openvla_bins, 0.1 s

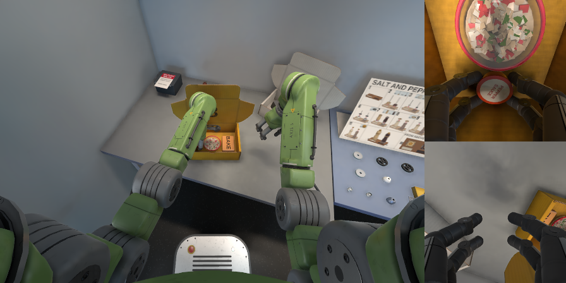R 224 -39 709, -4 40 91, -95 27 -16, 34, tips 19 -25 147, 18 25 147, -18 25 147, -18 -26 146. L -76 7 831, -17 54 83, 0 84 -54, 34, tips 19 24 147, 18 -26 146, -18 -25 147, -18 23 146. Base. Head 0 57. Camera 723, 0 -54 -84

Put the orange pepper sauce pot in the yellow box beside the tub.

127 121 129 124 118 109 56 128 126 129 128 132 130 128 132 130 128 125 129 128 127 127 128 128 128 85 128 131 128 128 125 128 128 124 128 128 132 128 128 128 128 128 128
